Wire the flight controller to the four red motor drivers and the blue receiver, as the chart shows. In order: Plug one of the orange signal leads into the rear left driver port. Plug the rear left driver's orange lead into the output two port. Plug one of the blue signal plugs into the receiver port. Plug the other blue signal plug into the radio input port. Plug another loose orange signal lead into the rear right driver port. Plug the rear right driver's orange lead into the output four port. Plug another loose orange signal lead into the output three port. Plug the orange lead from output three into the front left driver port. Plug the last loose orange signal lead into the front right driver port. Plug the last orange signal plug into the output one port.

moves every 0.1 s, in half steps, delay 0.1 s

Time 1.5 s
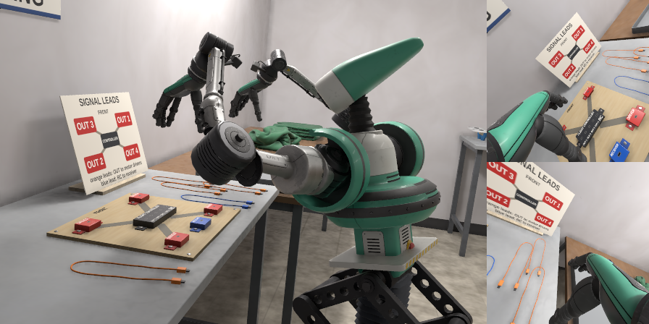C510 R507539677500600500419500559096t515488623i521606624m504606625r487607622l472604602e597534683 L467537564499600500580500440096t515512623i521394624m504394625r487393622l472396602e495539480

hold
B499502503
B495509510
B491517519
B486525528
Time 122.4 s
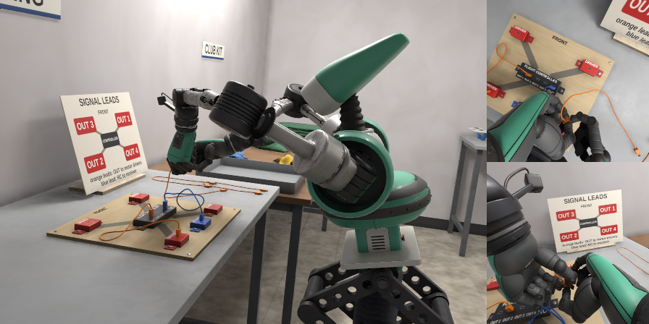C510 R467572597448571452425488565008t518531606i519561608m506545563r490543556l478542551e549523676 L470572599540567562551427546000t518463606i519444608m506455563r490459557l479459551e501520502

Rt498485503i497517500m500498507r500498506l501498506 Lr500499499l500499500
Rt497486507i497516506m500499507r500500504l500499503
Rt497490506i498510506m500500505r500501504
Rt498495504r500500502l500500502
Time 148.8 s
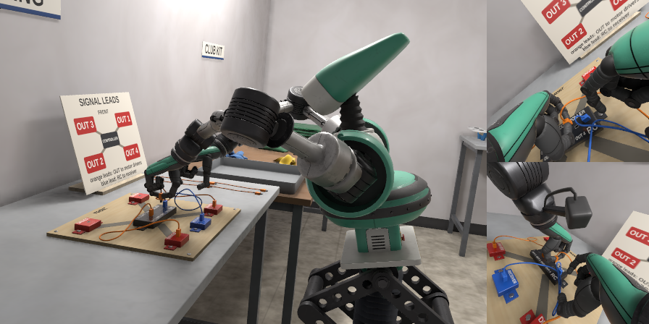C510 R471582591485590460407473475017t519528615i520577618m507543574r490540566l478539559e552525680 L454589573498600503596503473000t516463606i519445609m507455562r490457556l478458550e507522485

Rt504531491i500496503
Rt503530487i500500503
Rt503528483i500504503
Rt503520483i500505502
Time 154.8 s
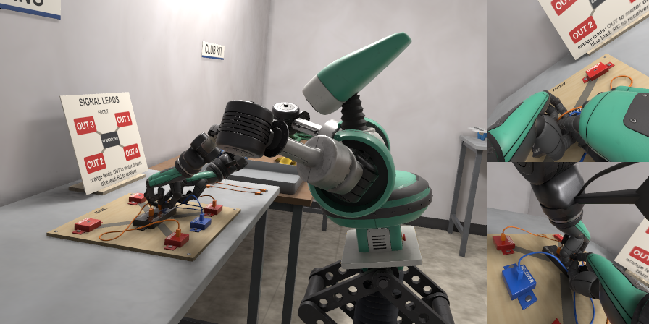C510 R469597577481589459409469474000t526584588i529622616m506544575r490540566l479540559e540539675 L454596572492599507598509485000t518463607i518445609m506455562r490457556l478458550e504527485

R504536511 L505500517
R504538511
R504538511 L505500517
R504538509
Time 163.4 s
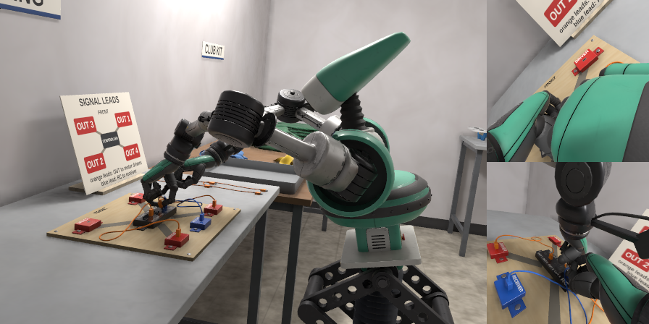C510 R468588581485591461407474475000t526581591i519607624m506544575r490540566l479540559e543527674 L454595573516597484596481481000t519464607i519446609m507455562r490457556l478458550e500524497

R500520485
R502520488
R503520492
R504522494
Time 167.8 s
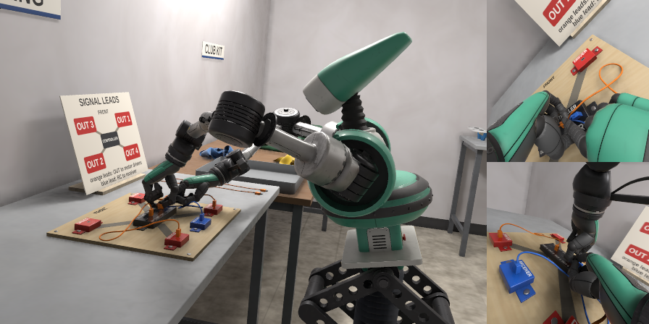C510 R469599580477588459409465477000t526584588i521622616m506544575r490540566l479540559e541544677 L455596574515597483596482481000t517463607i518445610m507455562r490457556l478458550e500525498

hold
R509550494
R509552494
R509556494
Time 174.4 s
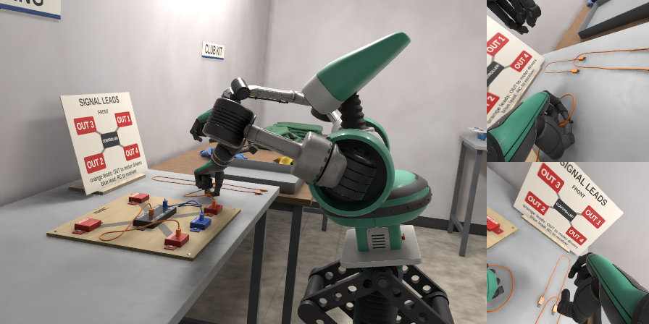C510 R475564670500600500403500526013t518527606i517566608m506544574r490540566l479539560e578526693 L485602635500600500560500420000t516463607i519445610m507455562r490457556l478458550e496530532

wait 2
Lt504478485i505522482m500500501r500500501l500500501
Lt503489493i503510490m500501505r500500503
Lt502503498i500495496m500502510r500502507l501502504
Lt501509501i499489498m500501509r500503508l501502505
Lt501511502i499488499r500502506
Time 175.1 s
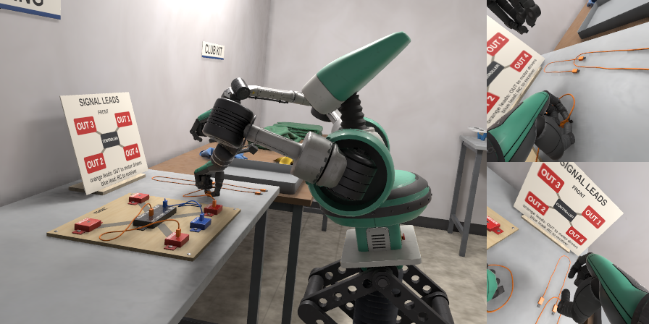C510 R475564670500600500403500526013t518527606i517566608m506544574r490540566l479539560e578526693 L485602634500600500561500420000t517463606i518444608m507456567r490458559l478459552e496530532

Lt500508502m500500502r500501503
Lt500502499i500498500m500500502r500500502l500500502
hold
Ll500500502
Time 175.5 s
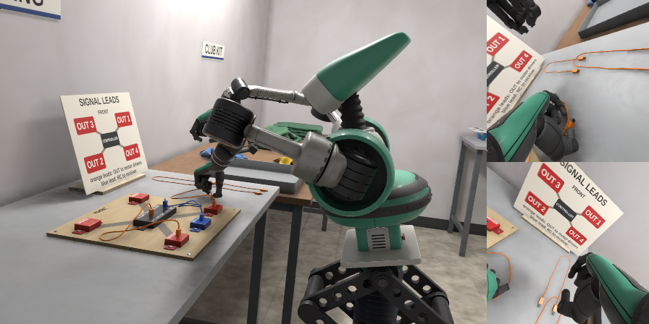C510 R475564670500600500403500526013t518527606i517566608m506544574r490540566l479539560e578526693 L485602634500600500561500420013t518473607i518433607m507457573r490460565l479460556e496530532

Ll500500502
hold
hold
Ll501501501
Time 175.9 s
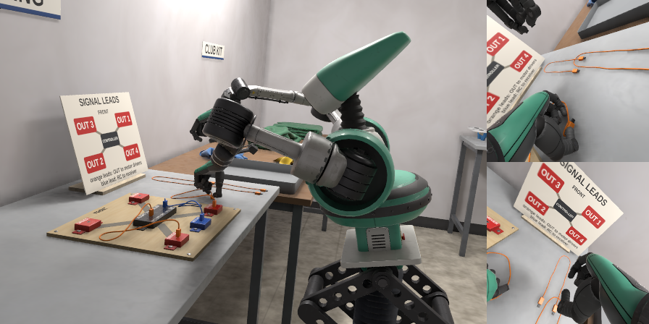C510 R475564670500600500403500526013t518527606i517566608m506544574r490540566l479539560e578526693 L485602634500600500561500420012t518472606i518434607m507457574r490460566l478460559e496530532

hold
L499498498
L499492498
L497484497
L493474494e503484492
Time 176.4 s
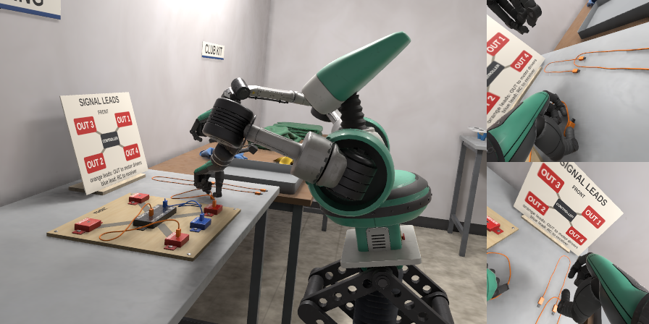C510 R475564670500600500403500526013t518527606i517566608m506544574r490540566l479539560e578526693 L485601634500600500561500420012t518472606i518434607m507457574r490460566l479461560e496530531

L487460490e504480488
L485446489e505478481
L484440487499498498500
L485442484500494496500
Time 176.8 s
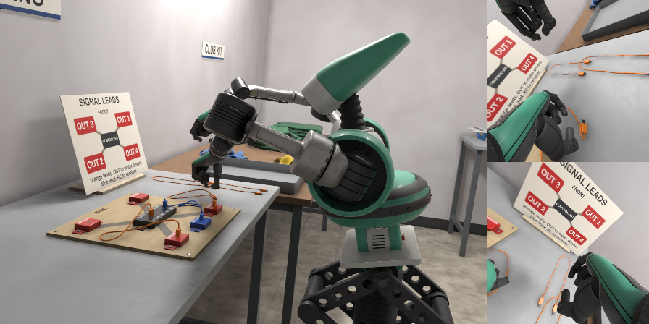C510 R474564670500600500403500526013t518527606i517566608m506544574r490540566l479539560e578526693 L483593633500600500561500420012t518472606i518434607m507457574r490460566l479461560e496526529

L488448481502488493500
L490456480502480488500
L492464480500474485500
L493468477500470483500e507482486
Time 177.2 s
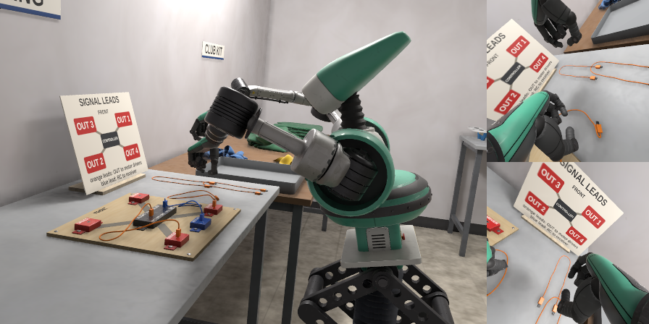C510 R475564670500600500403500526013t518527606i517566608m506544574r490540566l479539560e578526693 L480582629505600501567497426012t518472606i518434607m507457574r490460566l479461560e497523524

L493472472502468482500
L492478469502466482500
L493484466502466482500
L492486464502468482500
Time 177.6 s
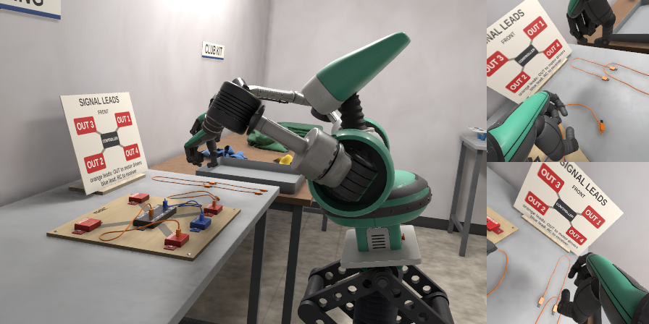C510 R475564670500600500403500526013t518527606i517566608m506544574r490540566l479539560e578526693 L479576623517598505582488444012t518472606i518434607m507457574r490460566l479461560e498521521

L494486464502468482500
L493488462502468482500
L493488462502468482500e505492474
L492488462502468482500e506492476
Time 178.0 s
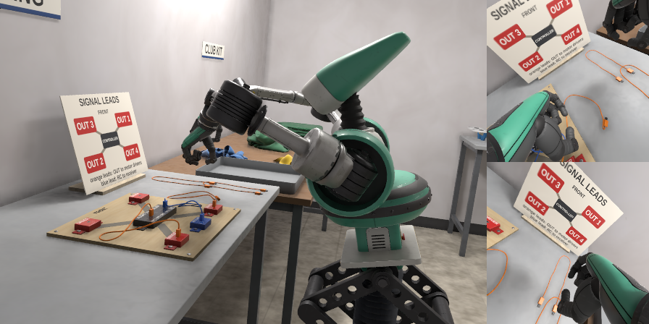C510 R475564670500600500403500526013t518527606i517566608m506544574r490540566l479539560e578526693 L478573616528595512591478465012t518472606i518434607m507457574r490460566l479461560e499520515

L492488462502468482500e505496474
L494490464502468482500e504498477
L493488462502468482500
L493486462502468482500
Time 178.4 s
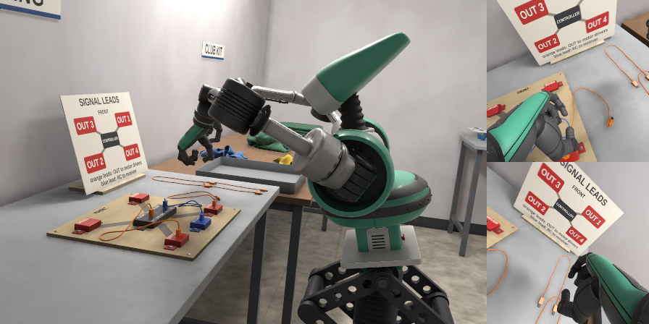C510 R475564670500600500403500526013t518527606i517566608m506544574r490540566l479539560e578526693 L476571608536591521593466487012t518472606i518434607m507457574r490460566l479461560e500519509

L493488462502468482500
L494488464502468482500
L496488463501468480500
L495488461501468480500
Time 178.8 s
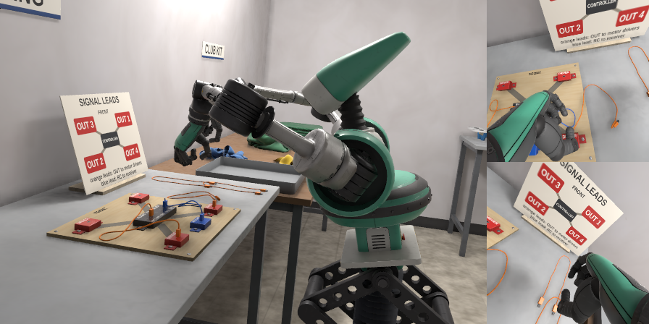C510 R475564670500600500403500526013t518527606i517566608m506544574r490540566l479539560e578526693 L475568600542585533588454508012t518472606i518434607m507457574r490460566l479461560e501519503

L493488462502468482500e509498473
L495488461502468482500e511496472
L496488463502468482500e511498472
L496490463502468482500
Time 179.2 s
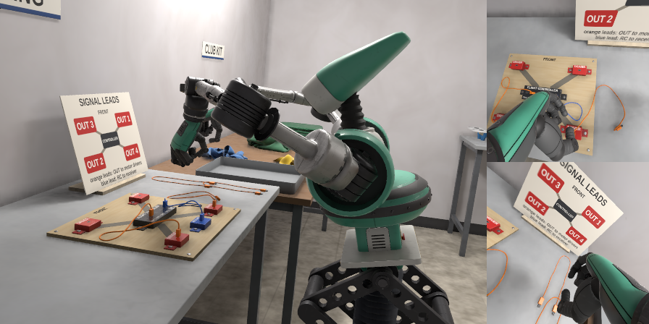C510 R475564670500600500403500526013t518527606i517566608m506544574r490540566l479539560e578526693 L474565592543578546575441530012t518472606i518434607m507457574r490460566l479461560e503519496

L495494465502470482500
L495500472502472482500
L498506479500476485500
L500508489501482491500
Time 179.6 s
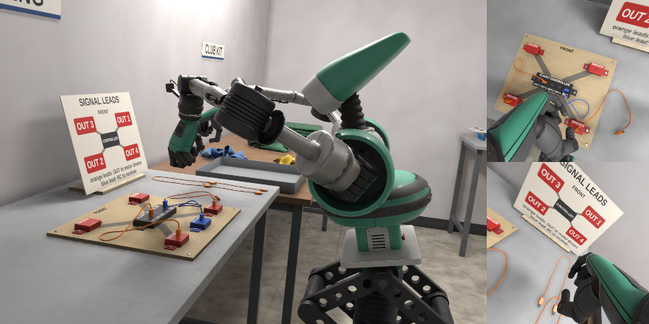C510 R475564670500600500403500526013t518527606i517566608m506544574r490540566l479539560e578526693 L473564586542572555560432543012t518472606i518434607m507457574r490460566l479461560e504520492

L501506497500490496500
L500502500501496497500
L500500500
hold
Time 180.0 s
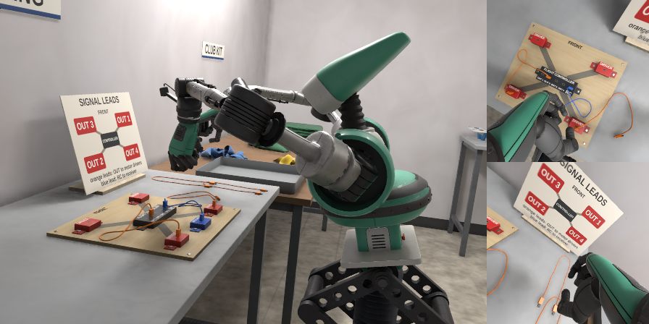C510 R475564670500600500403500526013t518527606i517566608m506544574r490540566l479539560e578526693 L473565585540570559553429547012t518472606i518434607m507457574r490460566l479461560e504521491

hold
hold
R506506487500494500500t499497500i499504500 L498500501501504504500
R512516470500488500500 L496500500505508507500
R520528447499478498500 L494500500509514512500
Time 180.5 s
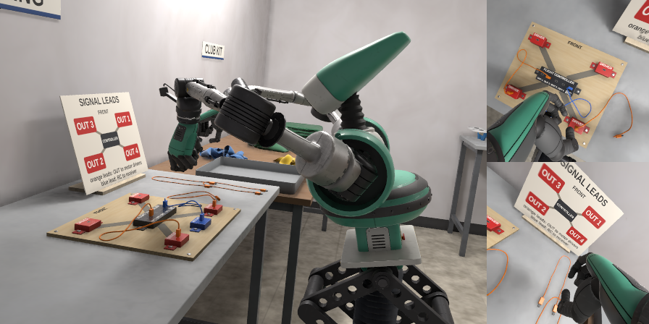C510 R475565669500600500403500524014t517527606i517567608m506544574r490540566l479539560e578526693 L473565585540570559554430546012t518472606i518434607m507457574r490460566l479461560e504521491

R526538430497470499500t500499500 L489500500511520517500
R530544417498466501500 L487502499513524521500
R532546412498464501500 L487502499515524522500
R532548412497462499500 L487502501515524522500e508514476
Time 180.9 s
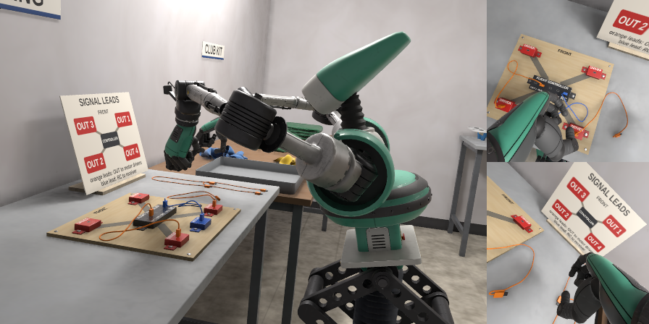C510 R480572655500600500400500504017t517525606i517570608m506544574r490540566l479539560e580529694 L470566585541570559567433533012t518472606i518434607m507457574r490460566l479461560e505524487

R530550417497462499500 L486500501515526522500e508512477
R525556432497464499500 L486502501515526522500
R519560450497466499500e490512502 L485502500515524522500
R511552472497474499500e492510501 L487502499515524522500
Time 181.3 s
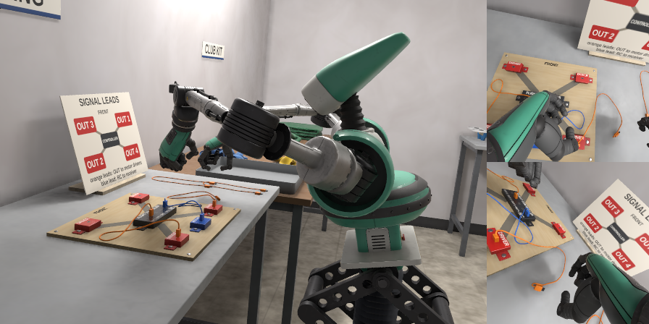C510 R486583638500600499403500477017t517525606i517570608m506544574r490540566l479539560e578532695 L467566585541570559581443511012t518472606i518434607m507457574r490460566l479461560e506527482

R505540490498484501500e496508501 L487502499515524522500
R502522499500492500500e499510503 L487502501515524522500
Re501504502 L487500501515526522500
L485502500515526522500
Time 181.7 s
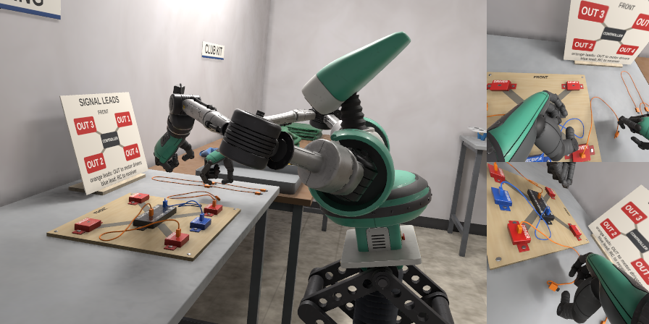C510 R488592634501600499407500464017t517525606i517570608m506544574r490540566l479539560e577534695 L464566585540570559590457490012t518472606i518434607m507457574r490460566l479461560e507532478

L485500500515524522500
L487502499515524522500
L487502501515524522500
L486502501515524522500
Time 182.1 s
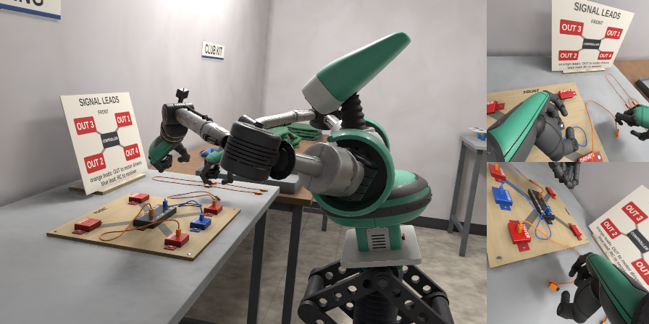C510 R488592635501600499407500464017t517525606i517570608m506544574r490540566l479539560e577534695 L461567585540570559591474469012t518472606i518434607m507457574r490460566l479461560e508537475

L487504501515526522500
L489504500515526522500
L491506499515524522500
L496508500513524521500
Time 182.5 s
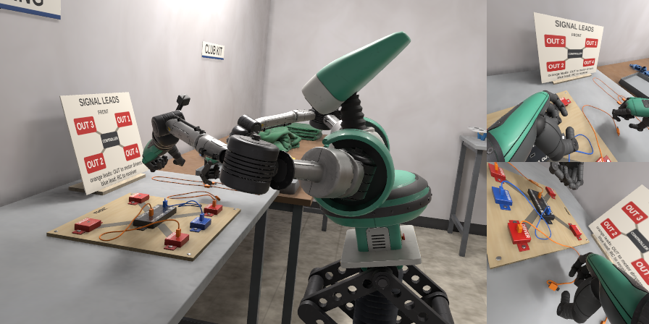C510 R488592635501600499407500464017t517525606i517570608m506544574r490540566l479539560e577534695 L458568586540570559586493450012t518472606i518434607m507457574r490460566l479461560e508543474

L497510499512522519500
L500510500510518515500
L502506499508512510500
L502502499
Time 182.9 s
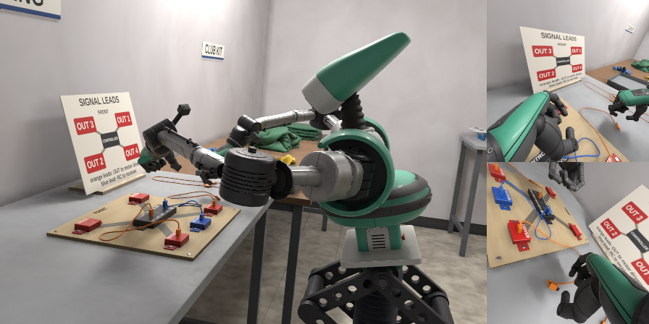C510 R488592635501600499407500464017t517525606i517570608m506544574r490540566l479539560e577534695 L458570585540570559577510437012t518472606i518434607m507457574r490460566l479461560e507548473

hold
hold
R500512500498498501500
R498526501498496501500
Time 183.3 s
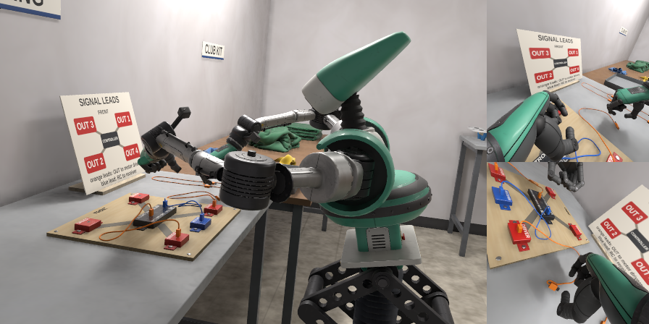C510 R488592635501600499407500464017t517525606i517570608m506544574r490540566l479539560e577534695 L458570585540570560575512435012t518472606i518434607m507457574r490460566l479461560e507549473

R499540503500496500500
R498546501500496500500
R500540500
R500530500
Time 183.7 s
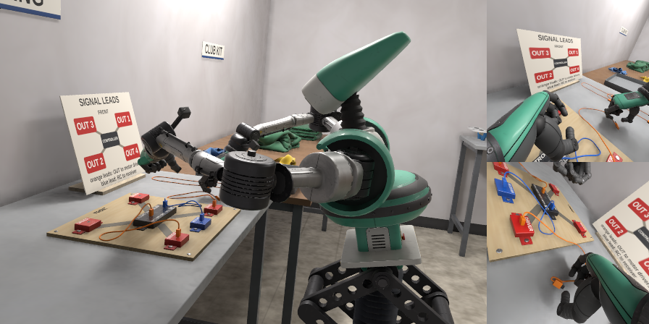C510 R487601635501600498408500461017t517525606i517570608m506544574r490540566l479539560e575537696 L458570585540570560575512435012t518472606i518434607m507457574r490460566l479461560e507549473

R500520500
R500512500
hold
Ri500500501
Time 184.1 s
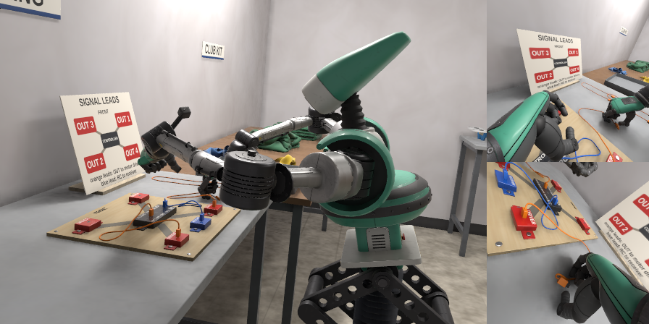C510 R487604635500600498408500461017t517525606i517570607m506544574r490540566l479539560e575538696 L458570585540570560575512435012t518472606i518434607m507457574r490460566l479461560e507549473

hold
hold
hold
R505504502t501505500i501496501
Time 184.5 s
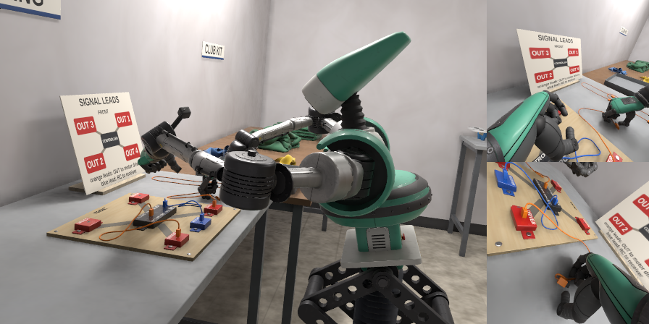C510 R487604635500600498408499461017t517524606i517569607m506544574r490540566l479539560e575538696 L458570585540570560575512435012t518472606i518434607m507457574r490460566l479461560e507549473

R507504502
R508504503i500496501
R507504502i500496500
Rt500501500i500496500
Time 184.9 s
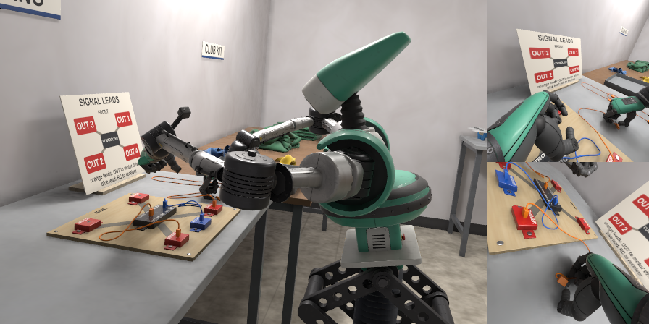C510 R488604635500600498408499461011t518529606i518566607m506544574r490540566l479539560e576538696 L458570585540570560575512435012t518472606i518434607m507457574r490460566l479461560e507549473

Rt500501501i500496501
R503502501t500502501i500496501
Rt500503500i500496501
Rt500504500i501495501
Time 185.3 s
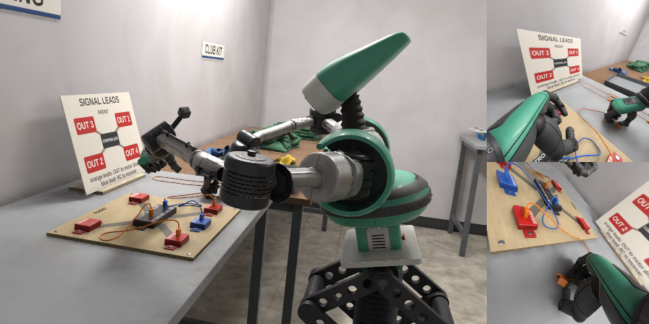C510 R488604635500600498408499461007t518531607i518562608m506544574r490540566l479539560e576539696 L458570585540570560575512435012t518472606i518434607m507457574r490460566l479461560e507549473

Ri501495500
Rt500503500i501495500
Rt500503500i500495500
Rt500503500i500496501
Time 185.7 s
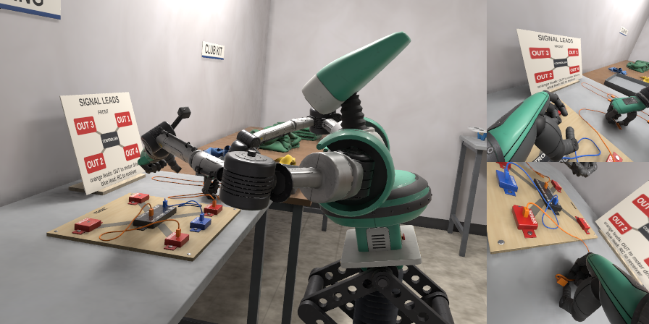C510 R488604635500600498408499461000t518535607i519556607m506544574r490540566l479539560e576539696 L458570585540570560575512435012t518472606i518434607m507457574r490460566l479461560e507549473

Ri500496500
Rt500503500i501496500
Rt500501499i500498499
Rt501504498i501496498m500500498r500500498l500500498
